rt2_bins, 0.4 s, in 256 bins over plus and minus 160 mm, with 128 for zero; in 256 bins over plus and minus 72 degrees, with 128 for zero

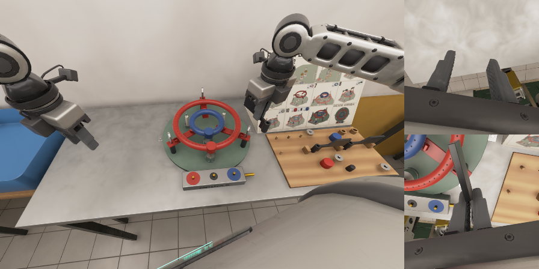R 352 -310 1021, 0 0 -100, 10 -99 0, 6. L 429 164 1031, 1 0 -100, -66 -75 0, 45. Base. Head -22 52. Camera 110 -28 1340, 58 -23 -78, -37 -93 0

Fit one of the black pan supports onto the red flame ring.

0 148 156 128 128 128 183 254 128 128 128 128 128 128 151 128 128 128 128 128
